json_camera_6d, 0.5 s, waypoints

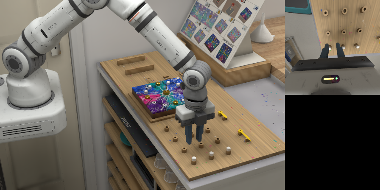R 160 135 1479, 1 86 51, 92 -21 33, 25. Base. Camera 952, -2 -86 -51
{"arm": {"position": [0.160, 0.135, 1.479], "rotation": [-0.395, -0.467, 0.791, 0.919, -0.214, 0.333], "gripper": 0.025}, "base": [0.000, 0.000, 0.000]}

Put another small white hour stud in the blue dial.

{"arm": {"position": [0.160, 0.190, 1.468], "rotation": [-0.395, -0.463, 0.794, 0.919, -0.212, 0.334], "gripper": 0.025}, "base": [0.000, 0.000, 0.000]}
